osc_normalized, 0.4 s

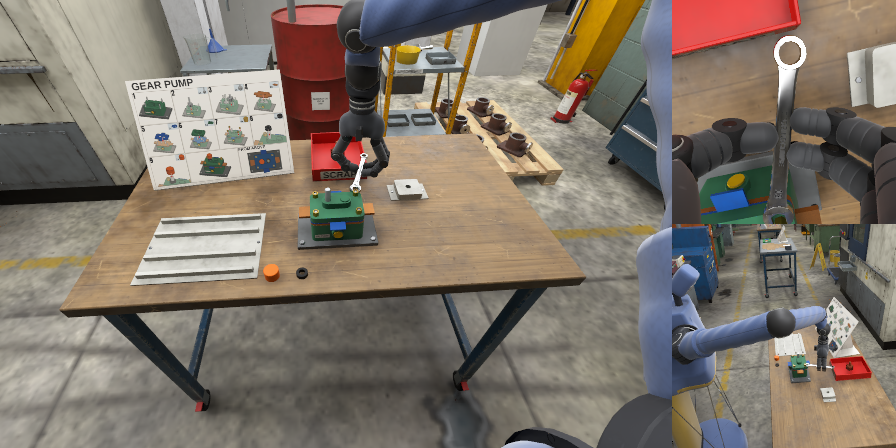R 809 -235 86, -1 -3 -100, -41 -91 3, 7, tips 0 -16 158, 15 14 159, -15 13 159. Base. Head -12 45. Camera 137 -22 586, 69 -15 -71, -21 -98 0

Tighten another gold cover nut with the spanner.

[-0.056, -0.098, 0.003, -0.001, 0.005, -0.235, 1.00, 0.000, 0.000, 0.000, 0.000, 0.000, 0.000, 0.000, 0.000, 0.000, 0.000, 0.000, 0.000, 0.000, 0.000]
